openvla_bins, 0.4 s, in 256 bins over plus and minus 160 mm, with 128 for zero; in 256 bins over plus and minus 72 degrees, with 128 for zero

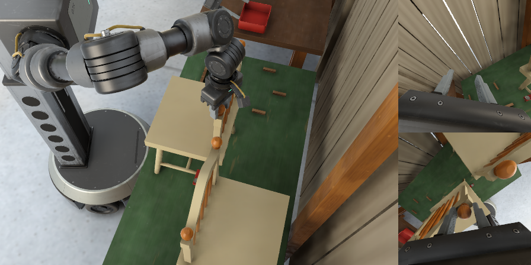R 57 -64 1022, -1 51 86, -68 63 -38, 38. L 146 -434 1298, 87 44 23, -49 84 25, 50. Base. Camera 1375, 1 -51 -86

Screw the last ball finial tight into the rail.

128 128 128 128 128 128 0 128 128 128 128 128 128 116 128 128 128
